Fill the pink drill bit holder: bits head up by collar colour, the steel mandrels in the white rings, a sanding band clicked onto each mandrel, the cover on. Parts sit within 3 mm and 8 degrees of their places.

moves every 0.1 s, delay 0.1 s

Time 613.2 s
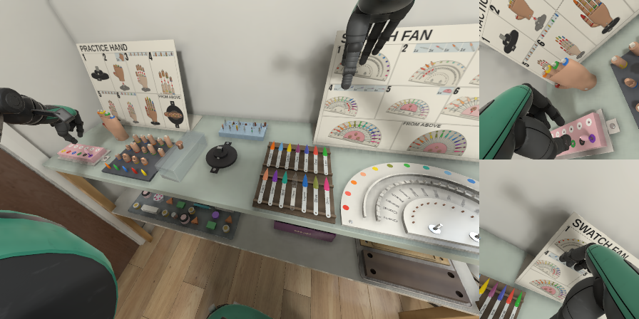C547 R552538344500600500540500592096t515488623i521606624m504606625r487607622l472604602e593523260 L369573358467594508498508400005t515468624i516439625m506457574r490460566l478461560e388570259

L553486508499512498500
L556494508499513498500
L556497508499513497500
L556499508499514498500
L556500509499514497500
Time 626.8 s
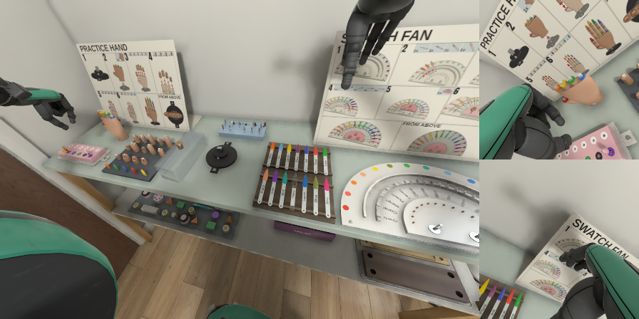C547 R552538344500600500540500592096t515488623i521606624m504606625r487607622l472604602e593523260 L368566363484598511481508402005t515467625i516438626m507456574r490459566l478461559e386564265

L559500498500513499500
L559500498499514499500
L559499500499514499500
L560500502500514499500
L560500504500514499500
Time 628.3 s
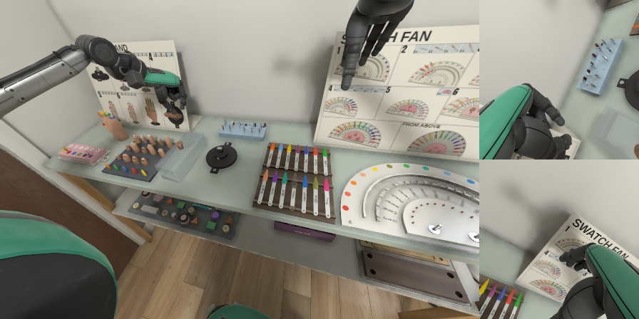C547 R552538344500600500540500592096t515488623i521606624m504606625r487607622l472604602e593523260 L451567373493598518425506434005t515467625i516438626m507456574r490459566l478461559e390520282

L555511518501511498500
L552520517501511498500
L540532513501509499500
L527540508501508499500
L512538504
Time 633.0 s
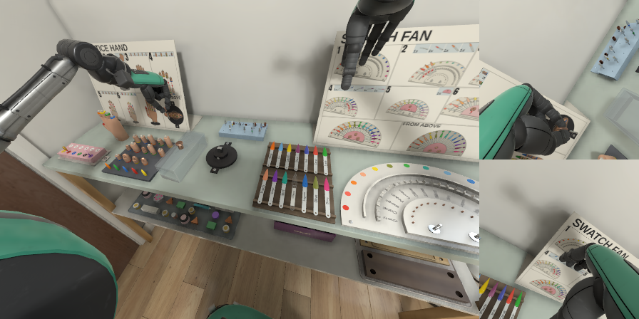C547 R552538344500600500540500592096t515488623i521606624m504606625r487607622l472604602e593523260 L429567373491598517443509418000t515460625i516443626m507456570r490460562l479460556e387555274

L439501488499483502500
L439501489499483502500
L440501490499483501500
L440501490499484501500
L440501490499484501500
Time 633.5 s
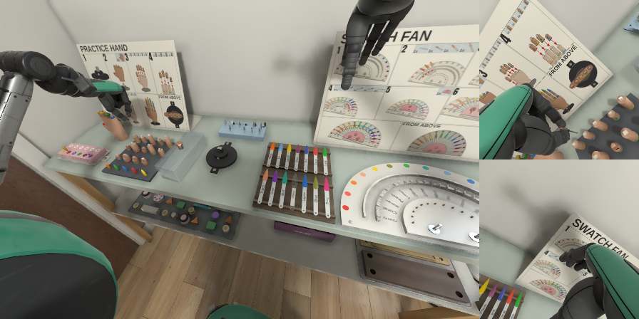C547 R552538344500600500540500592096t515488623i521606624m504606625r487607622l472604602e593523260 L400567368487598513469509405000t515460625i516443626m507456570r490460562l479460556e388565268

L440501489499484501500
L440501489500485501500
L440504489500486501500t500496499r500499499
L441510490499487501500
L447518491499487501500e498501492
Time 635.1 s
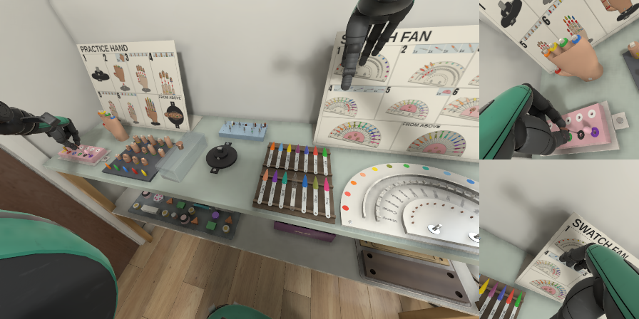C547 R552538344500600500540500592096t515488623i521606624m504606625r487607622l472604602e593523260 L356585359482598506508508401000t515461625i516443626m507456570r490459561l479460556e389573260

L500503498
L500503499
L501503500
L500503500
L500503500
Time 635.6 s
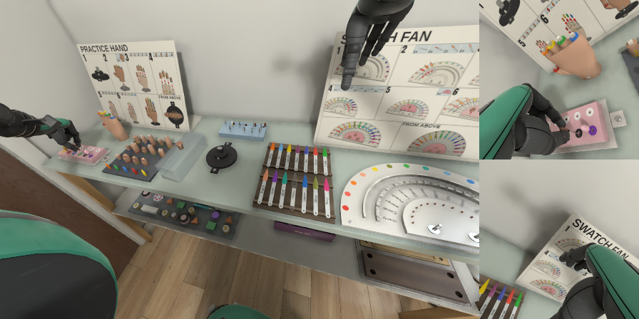C547 R552538344500600500540500592096t515488623i521606624m504606625r487607622l472604602e593523260 L356586359482598506508508401000t515461625i516443626m507456570r490459561l479460556e390574260

L500504500
L500505500
L500505499
L500505499
L500505500
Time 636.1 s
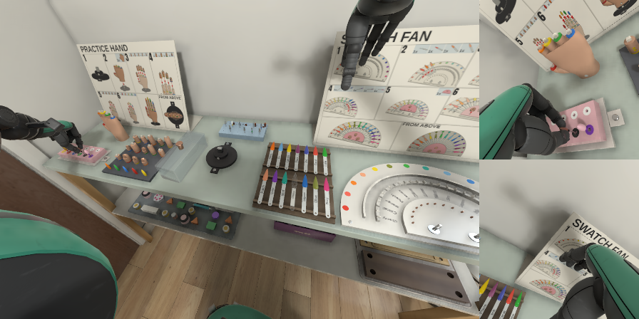C547 R552538344500600500540500592096t515488623i521606624m504606625r487607622l472604602e593523260 L356589359482598506508508401000t515461625i516443626m507456570r490459561l479460556e390575259

hold
L500501500
hold
hold
Lt501497499i501503499
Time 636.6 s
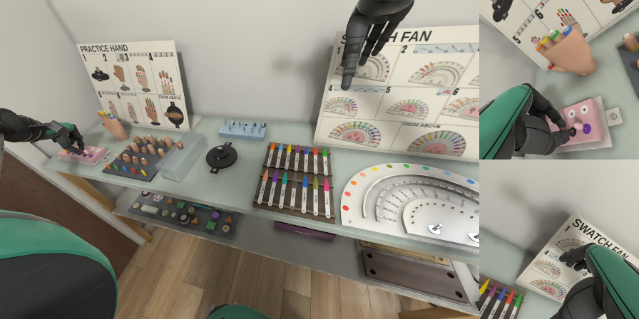C547 R552538344500600500540500592096t515488623i521606624m504606625r487607622l472604602e593523260 L356590359482598506508508401000t515461625i516443626m507456570r490459561l479460556e391575259

Lt500499500i500501500
Lt500501500i500499500
Lt500502500i500498500
Lt500502500i500498500
Lt500503500i499497500
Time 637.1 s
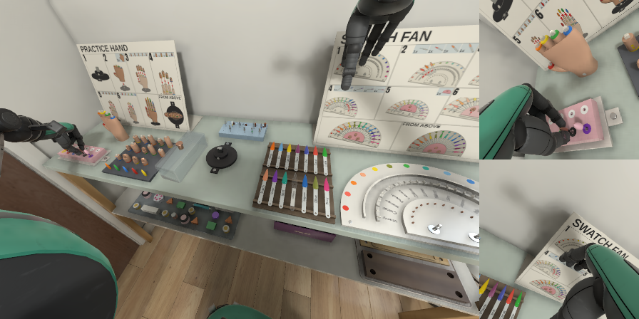C547 R552538344500600500540500592096t515488623i521606624m504606625r487607622l472604602e593523260 L356590359482598506508508401000t514462625i516441626m507456570r490459561l479460556e391575259

Lt500506500i499497500m500500501r500500501l500500501
Lt501504500i500499500m500500502r500500502l500500502
Ll500501503
Lm500500502r500500502
L500497500m499500502r500500502
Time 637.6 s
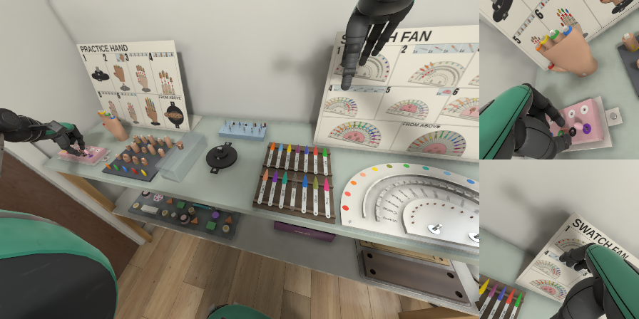C547 R552538344500600500540500592096t515488623i521606624m504606625r487607622l472604602e593523260 L356590359482598506508508401004t515467625i516439626m507456572r490459564l478461559e391575259

L500489500i500499500l501500501
L502477500500501500500t500501499m500500502r500501501
L507463500500504500500r500501501
L515456501500507500500m500500501
L529458503500508500500
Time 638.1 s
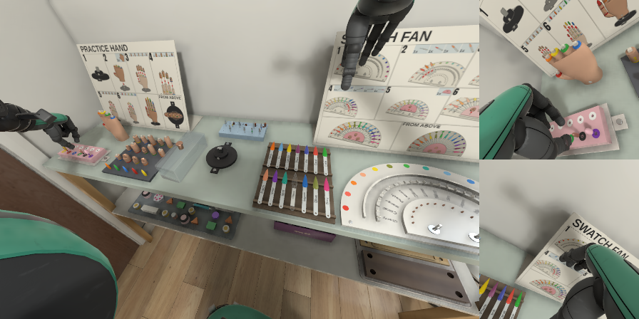C547 R552538344500600500540500592096t515488623i521606624m504606625r487607622l472604602e593523260 L359577359482598507503508400006t515468624i516438626m506456574r490460566l479461560e389571262

L542466505500509500500
L552479506500510500500
L556489507500510500500e499496503
L558497507500511499500
L558499507500511499500
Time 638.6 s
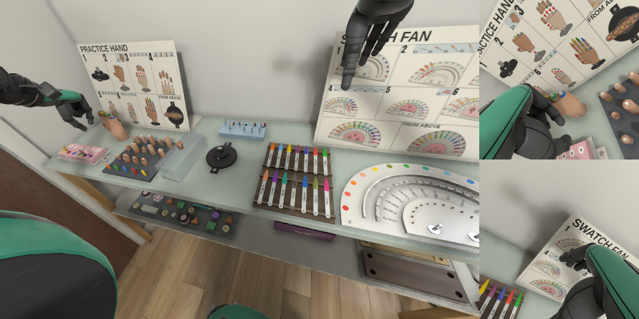C547 R552538344500600500540500592096t515488623i521606624m504606625r487607622l472604602e593523260 L383567363483598510486508401006t515468624i516438626m506456574r490460566l479461560e388568265

L558499507500512499500
L559499507500512499500
L559499507500512499500
L559500507500512500500
L558499507501513500500
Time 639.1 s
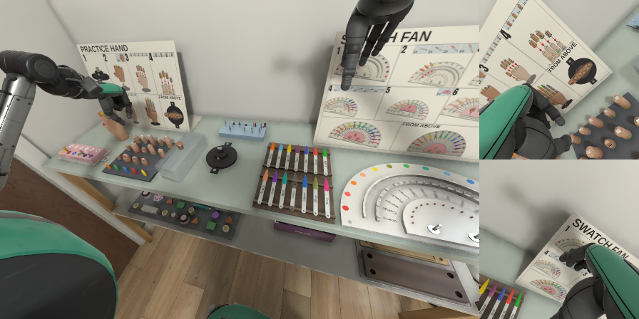C547 R552538344500600500540500592096t515488623i521606624m504606625r487607622l472604602e593523260 L413567366486598513466507406006t515468624i516438626m506456574r490460566l479461560e388564270

L558500507501513499500e496477513
L559499507501513499500
L558499507500513499500
L553498507501512499500
L547498506501510499500
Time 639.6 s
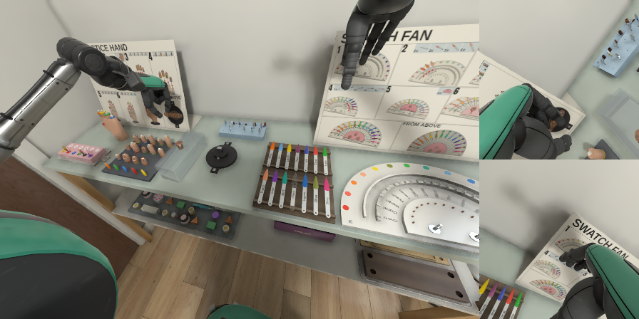C547 R552538344500600500540500592096t515488623i521606624m504606625r487607622l472604602e593523260 L441567370488598515447507416006t515468624i516438626m506456574r490460566l479461560e386545277

L546498506501510499500e507415512
L551498507501511499500e521413517
L559500508500512498500e534433525
L562499508500512498500
L561499508501512498500
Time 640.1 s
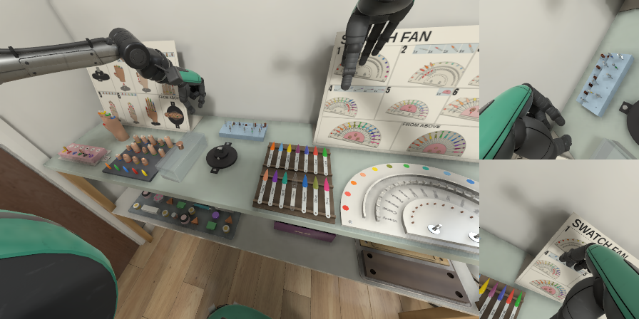C547 R552538344500600500540500592096t515488623i521606624m504606625r487607622l472604602e593523260 L467567374491598516432506427006t515468624i516438626m506456574r490460566l479461560e397509288

L560498508501512498500
L559499507501512499500
L559500507501511499500
L558506507501511499500
L556514507501510499500
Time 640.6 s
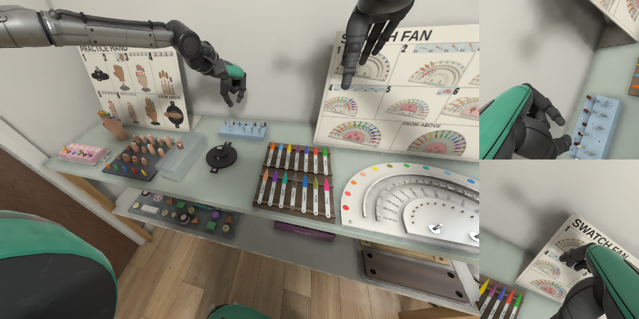C547 R552538344500600500540500592096t515488623i521606624m504606625r487607622l472604602e593523260 L496568377495598518419506441006t515468624i516438626m506456574r490460566l479461560e417502301

L546526506501509499500
L533537505501508498500
L518538504
L507531502501503499500
L502517501
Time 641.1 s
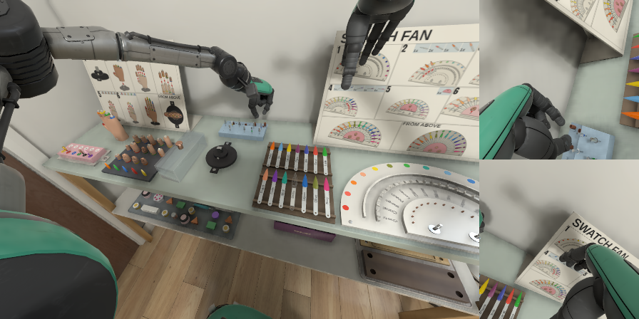C547 R552538344500600500540500592096t515488623i521606624m504606625r487607622l472604602e593523260 L511584379498598518413507450006t515468624i516438626m506456574r490460566l479461560e430509309

L500508500
hold
hold
L500500500
L499504500
L498508500
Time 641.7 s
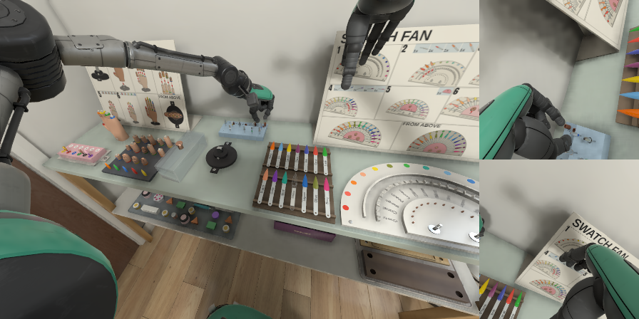C547 R552538344500600500540500592096t515488623i521606624m504606625r487607622l472604602e593523260 L511586379498598519413508451006t515468624i516438626m506456574r490460566l479461560e430510310

L499511500
L499511500
L500509499
L500506500
hold
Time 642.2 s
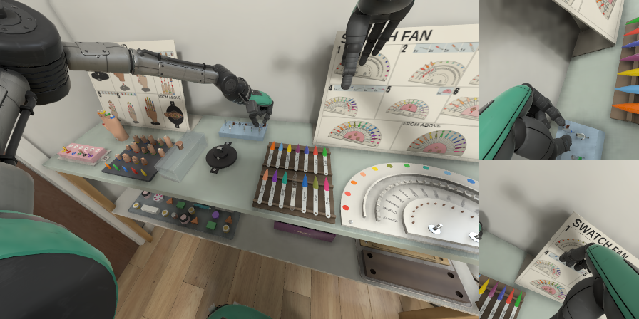C547 R552538344500600500540500592096t515488623i521606624m504606625r487607622l472604602e593523260 L510591379498598519413508451006t515468624i516438626m506456574r490460566l479461560e431511310

hold
hold
Lt500496501i500506500
hold
L500500499t500495500i501507500
Lt500494499i501507499
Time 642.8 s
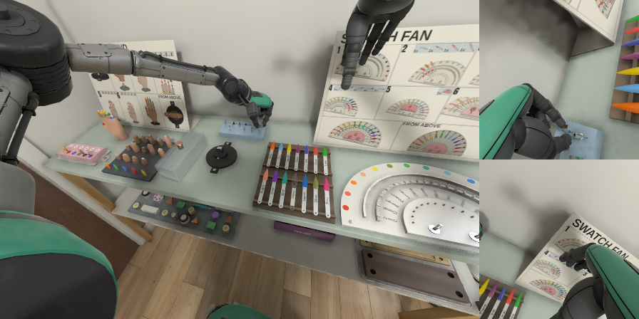C547 R552538344500600500540500592096t515488623i521606624m504606625r487607622l472604602e593523260 L510592380498598519413508451000t515465625i516443626m506456574r490460566l479461560e431511311

Lt500494499
Lt500499499i500502499
Lt500497499i500505499m500500498r500500499l500500499
Lm500500497r500500497l500500498
L500498500t501496499i501505498m500500497l500500497
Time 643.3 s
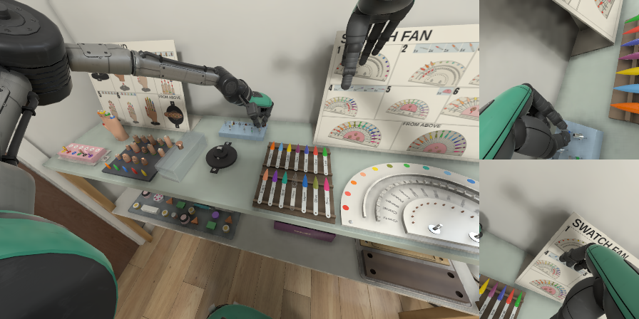C547 R552538344500600500540500592096t515488623i521606624m504606625r487607622l472604602e593523260 L510592379498598519413508451000t515463624i516446626m506456573r490460565l479461559e431511311

L500497500m500500497
L500495500r500499498
L500492500
L500493499
hold
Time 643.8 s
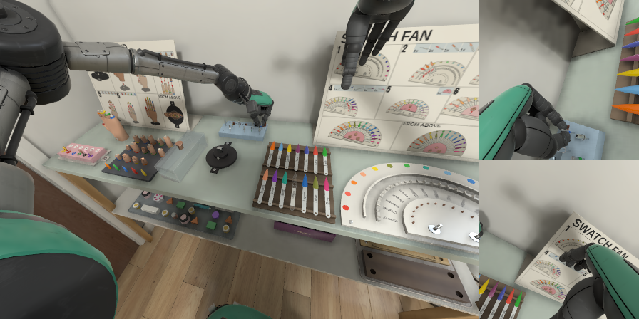C547 R552538344500600500540500592096t515488623i521606624m504606625r487607622l472604602e593523260 L511590380498598519413508451000t515463624i517447625m506456570r490459562l479461557e430511310

hold
hold
L500499500
L500494500
L500485500
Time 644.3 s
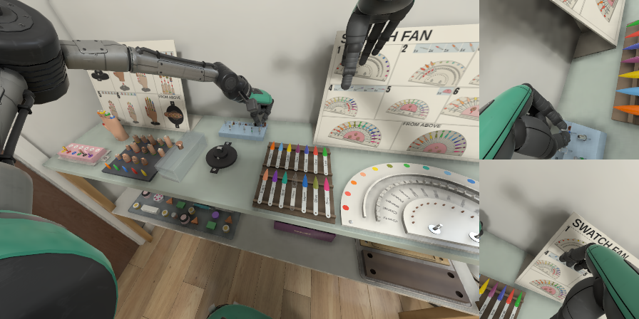C547 R552538344500600500540500592096t515488623i521606624m504606625r487607622l472604602e593523260 L511589379498598519413508451000t515463624i517447625m506456570r490459562l479461556e430510310

L498473499500499500500
L494460498500497500500
L483455496500495500500
L468459493500493500500
L454471490499491500500
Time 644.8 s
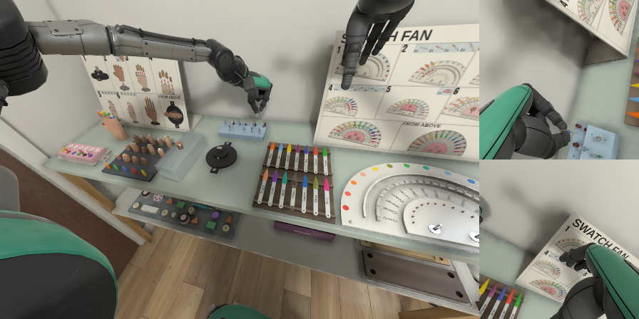C547 R552538344500600500540500592096t515488623i521606624m504606625r487607622l472604602e593523260 L506573378497598519416508447000t515463624i517447625m506456570r490459562l479461556e422504304

L446482488499490500500e459493473
L443492487499490500500
L442497487500490501500
L441499488500490501500
L440500488499489501500
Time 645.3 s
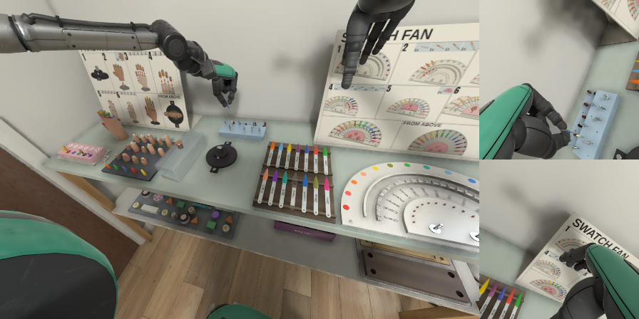C547 R552537344500600500540500592096t515488623i521606624m504606625r487607622l472604602e593523260 L479566372495598519426509434000t515463624i517447625m506456570r490459562l479461556e400506289

L444500490499489501500
L452500492499490501500
L458501494499492501500
L460501494499492501500e485582490
L457501495499491501500e497592492
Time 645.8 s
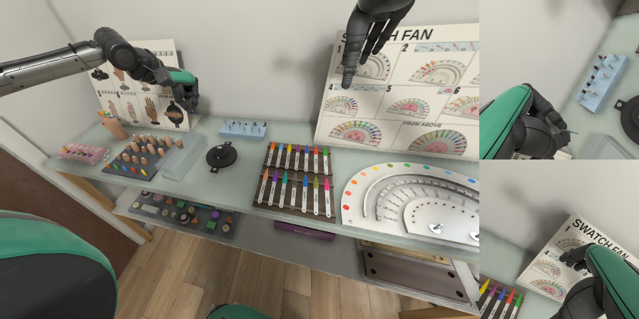C547 R552537344500600500540500592096t515488623i521606624m504606625r487607622l472604602e593523260 L455565368492598517437509423000t515463624i517447625m506456570r490459562l479461556e386534279

L450503495499490501500
L446502495499489501500
L442502495499488502500
L439501496499487502500
L438502497499487501500
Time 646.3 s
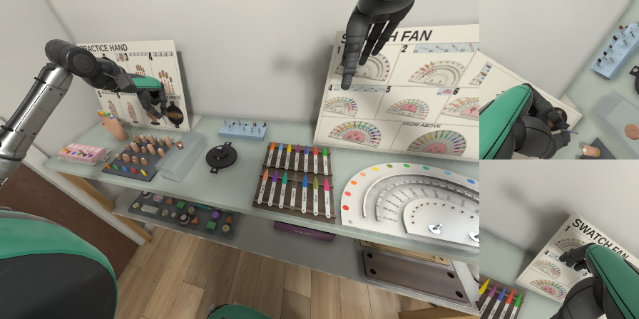C547 R552538344500600500540500592096t515488623i521606624m504606625r487607622l472604602e593523260 L430566365490598516452509413000t515463624i517447625m506456570r490459562l479461556e388562272

L439502498499488501500
L439501499499488501500
L439501500500488502500
L439501500500488501500
L439501499499488501500
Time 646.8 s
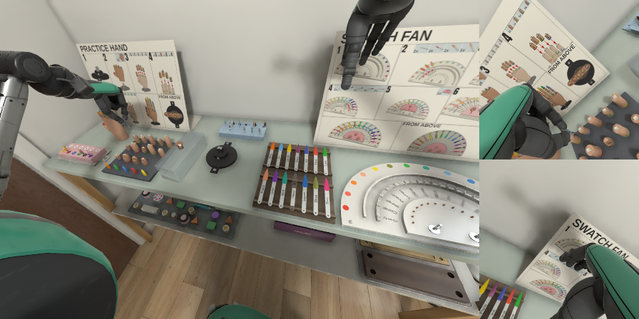C547 R552538344500600500540500592096t515488623i521606624m504606625r487607622l472604602e593523260 L400566364486598513470509405000t515463624i517447625m506456570r490459562l479461556e389568267

L439501499499488501500
L440501500500488501500
L440501500500489501500
L440501500500490501500e494488500
L440503499500490501500
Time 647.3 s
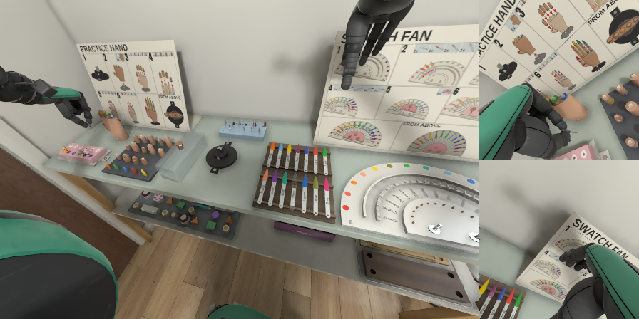C547 R552538344500600500540500592096t515488623i521606624m504606625r487607622l472604602e593523260 L371567364485598509489508401000t515463624i517447625m506456570r490459562l479461556e388566267

L441509499500490501500
L445516500500491501500
L457527500500492502500
L470536500500493502500
L485536499
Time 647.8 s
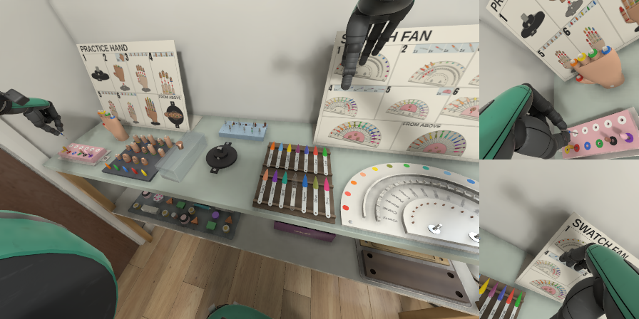C547 R552538344500600500540500592096t515488623i521606624m504606625r487607622l472604602e593523260 L345575363483598507504508400000t515463624i517447625m506456570r490459562l479461556e387564268

L494526500
L499514500
hold
hold
hold
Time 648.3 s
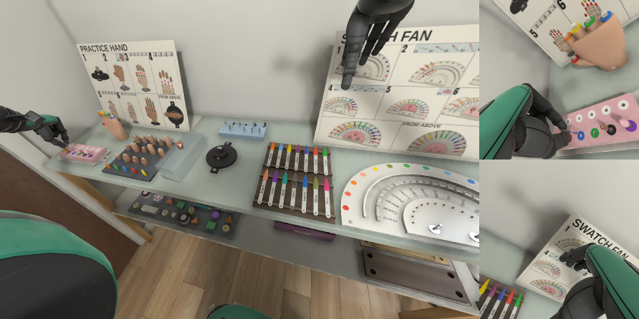C547 R552538344500600500540500592096t515488623i521606624m504606625r487607622l472604602e593523260 L343584363482598506507508401000t515463624i517447625m506456570r490459562l479461556e388566267

L500501500499500500500
L500502500496500500500
L500503500495500500500
L500502500
L501503500
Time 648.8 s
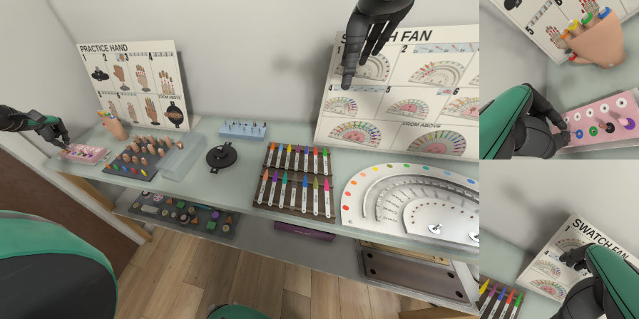C547 R552538344500600500540500592096t515488623i521606624m504606625r487607622l472604602e593523260 L343586363482598502507503400000t515463624i517447625m506456570r490459562l479461556e387564268

L500503499
L500503499
L500504500
L500505500
L500505500
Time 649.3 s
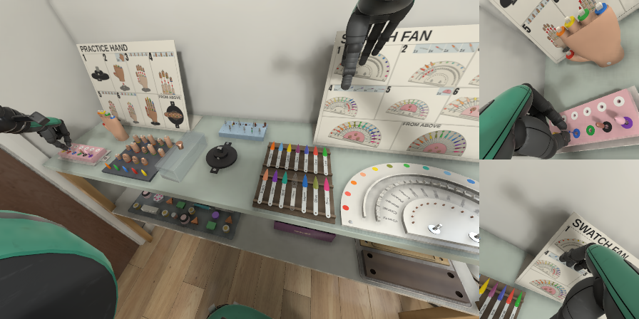C547 R552538344500600500540500592096t515488623i521606624m504606625r487607622l472604602e593523260 L343588363482598502507503400000t515463624i517447625m506456570r490459562l479461556e388565268

L500505500
L500505500
hold
hold
L500500500
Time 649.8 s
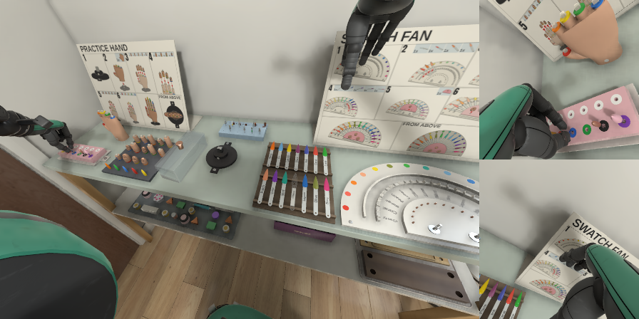C547 R552538344500600500540500592096t515488623i521606624m504606625r487607622l472604602e593523260 L343590363482598502507503400000t515463624i517447625m506456570r490459562l479461556e388566267

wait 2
Li500502500l500500499
Lt500499500i500501500l500500499
Lt500501500i500500499l500500501
Lt500502500i500499499l500500501
Lt500502500i500498500
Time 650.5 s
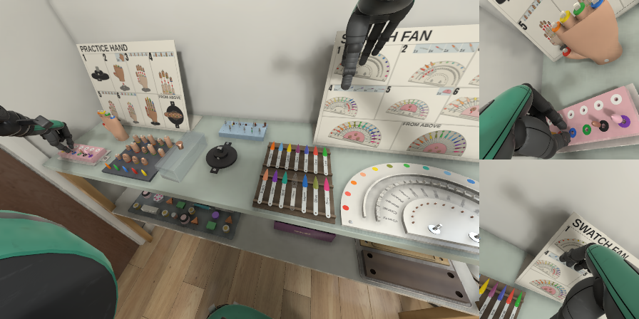C547 R552538344500600500540500592096t515488623i521606624m504606625r487607622l472604602e593523260 L343590363482598502507503400000t515464625i516446625m506456570r490459562l478461557e388566267

Lt500503500i500497500
Lt500503500i499495500m500500501r500500501
Lt500502500i499495500m500500502r500500502l501500501
Lm500500502l501500502
Lm500500502r500500502
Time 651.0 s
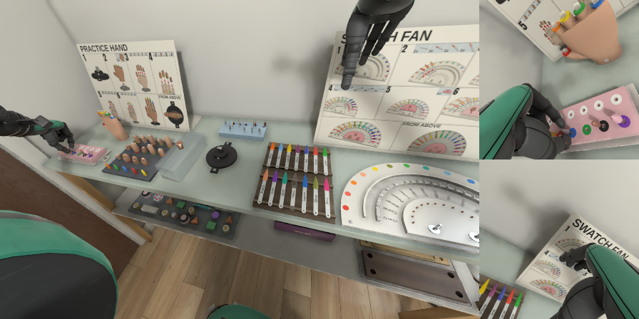C547 R552538344500600500540500592096t515488623i521606624m504606625r487607622l472604602e593523260 L343590363482598502507503400004t515467625i516440625m506456572r490459563l479461558e388566267

L500498499i500498500m500500502r500500502l500500502
L500490499m500500502
L501480499
L506465500501503500500r500501501
L513456499501507500500
L527456498500509500500
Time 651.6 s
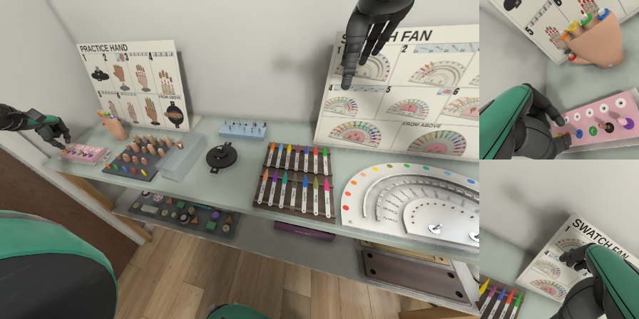C547 R552538344500600500540500592096t515488623i521606624m504606625r487607622l472604602e593523260 L344580363482598503504504400005t515467625i516439625m506456574r490460566l478461560e387563268

L540463497500510500500
L551476497500510499500
L556487496500511499500e501509494
L559495495500512499500e502511493
L560498495500512499500
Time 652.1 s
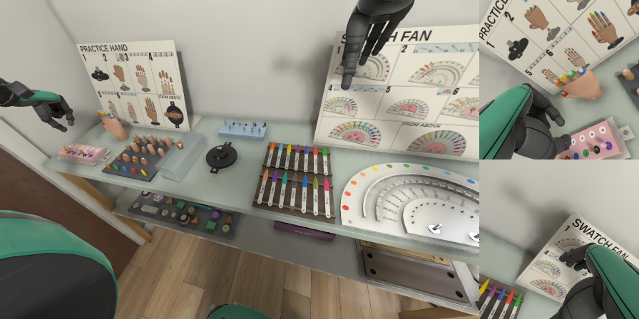C547 R552538344500600500540500592096t515488623i521606624m504606625r487607622l472604602e593523260 L366566362482598507486504401005t515467625i516439625m506456574r490460566l478461560e387565267

L560499496500512499500
L560500497500513499500
L560500499500514499500
L560500501500514498500
L560499503500513498500
